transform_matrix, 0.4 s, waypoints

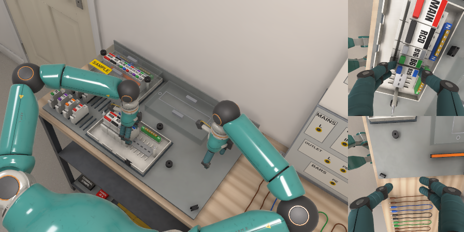R 430 -253 188, 1 0 -100, 96 -28 1, 55, tips 0 -37 146, 12 36 147, -12 36 147. L 481 63 78, 0 0 -100, 100 -3 0, 44, tips 0 29 145, 12 -25 146, -12 -39 147. Base. Camera -137 -274 1126, 57 17 -80, 35 -94 6
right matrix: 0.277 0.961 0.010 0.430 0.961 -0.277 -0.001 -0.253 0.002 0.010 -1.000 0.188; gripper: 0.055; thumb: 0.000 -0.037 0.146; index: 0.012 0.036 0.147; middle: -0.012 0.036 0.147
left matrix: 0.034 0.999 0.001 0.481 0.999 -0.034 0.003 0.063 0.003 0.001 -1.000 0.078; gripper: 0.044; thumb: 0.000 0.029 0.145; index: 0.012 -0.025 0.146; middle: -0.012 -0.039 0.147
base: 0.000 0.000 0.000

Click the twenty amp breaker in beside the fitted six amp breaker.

right matrix: 0.277 0.961 0.007 0.431 0.961 -0.277 0.002 -0.252 0.003 0.006 -1.000 0.187; gripper: 0.056; thumb: 0.000 -0.036 0.145
left matrix: 0.034 0.999 -0.015 0.480 0.999 -0.034 0.002 0.064 0.002 -0.015 -1.000 0.064; gripper: 0.029; thumb: 0.000 0.019 0.147; index: 0.012 -0.015 0.146
base: -0.001 0.000 0.000
